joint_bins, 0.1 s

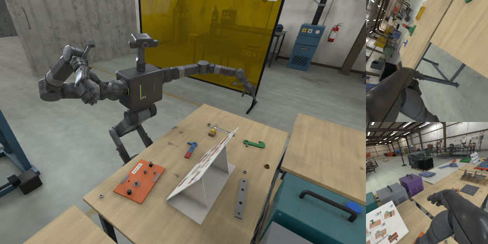R joints 52 107 1 111 -88 77 -97, 365 -448 467, 63 38 -68, 62 -78 13, 96, tips 15 -12 123, 21 106 124, 4 106 125, -13 107 122, -28 104 102. L joints 110 72 -112 52 96 -48 -26, 520 701 128, 0 31 -95, -100 0 0, 72, tips 15 12 123, 15 -105 124, 7 -44 74, -10 -40 66, -21 -39 60. Torso joints 275. Base. Camera 1066 -757 818, -54 63 -56, 73 68 6

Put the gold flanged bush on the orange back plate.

127 128 129 128 128 128 128 255 128 128 128 128 128 128 128 128 128 128 128 128 128 128 128 128 128 128 127 129 128 127 190 128 128 128 128 128 128 128 128 128 128 128 128 128 128 128 128 130 131 121
